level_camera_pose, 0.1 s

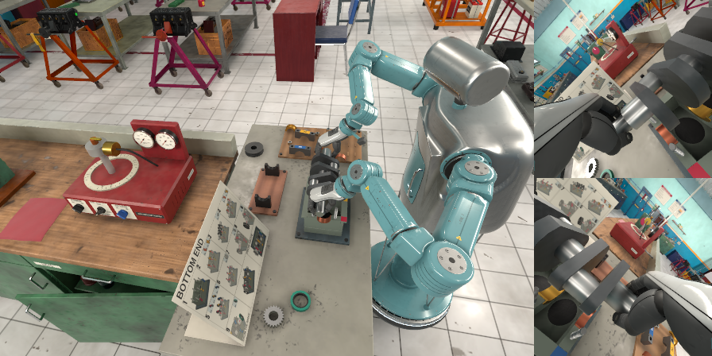R 170 769 873, 1 100 0, -98 1 20, 9, tips 15 39 122, 23 66 124, 6 59 124. L 115 767 620, 0 100 0, 98 0 -21, 0, tips 16 -42 122, 24 -58 124, 5 -50 123. Base. Camera 938, -5 70 71, 100 7 0
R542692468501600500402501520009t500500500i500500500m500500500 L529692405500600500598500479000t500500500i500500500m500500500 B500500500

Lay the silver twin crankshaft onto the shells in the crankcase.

R545694468499600501402499520000t504529485i498485495m499489494 L532694405499600500598501479000t504471484i497515494m500513492
